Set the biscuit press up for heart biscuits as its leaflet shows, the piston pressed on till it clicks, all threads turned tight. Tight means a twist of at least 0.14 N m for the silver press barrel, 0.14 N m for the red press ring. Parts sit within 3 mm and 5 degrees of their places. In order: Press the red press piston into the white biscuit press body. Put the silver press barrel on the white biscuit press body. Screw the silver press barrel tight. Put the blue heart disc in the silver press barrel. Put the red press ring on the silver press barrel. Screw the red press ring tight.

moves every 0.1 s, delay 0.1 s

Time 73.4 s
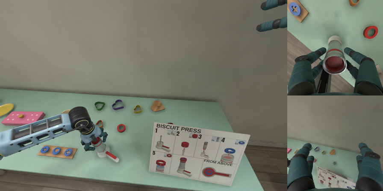C545 R575511317477550583597509522112t519434631i519566631m481566631r481434631e624549256 L439645310500600501557499582042t519529631i519471631m481470631r481529631e382574262 E500545

L500500499500420500500
L500500499500420500500
L500499499500420500500
L500499499500420500500
L500499499500421500500
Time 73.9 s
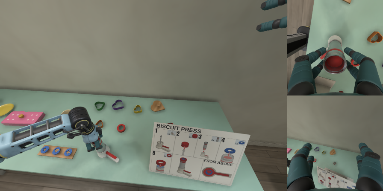C545 R575511317477550583597509522112t519434631i519566631m481566631r481434631e624549256 L439645310500600501465500594042t519529631i519471631m481470631r481529631e382576261 E500545

L499500498500421500500
L499500499500420500500
L500500499500422500500e502504500
L500500499500434500500
L500500499500449500500t500495500i500505500m500505500r500495500
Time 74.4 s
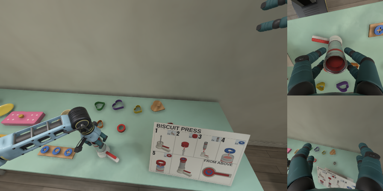C545 R575511317477550583597509522112t519434631i519566631m481566631r481434631e624549256 L439645310500600500401500516042t519529631i519471631m481470631r481529631e383579260 E500545

L500500499500468500500
Lt500495500i500505500m500505500
Lt500499500i500505500m500506500r500495500
L500500499i500505500m500506500r500501500
Lt500499500i500501500m500501500r500499500
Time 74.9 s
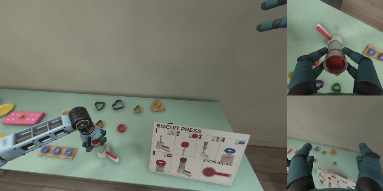C545 R575511317477550583597509522112t519434631i519566631m481566631r481434631e624549256 L439645310500600500404500471033t519525631i519476631m481476632r481525631e383579260 E500545

Lt500489497i500514495m500514495r500485496
Lt500479492i500528488m500527488r500470488
Lt500473488i500537480m500536480r500462480
Lm500535481r500464481
L500500499500504500500t499477491
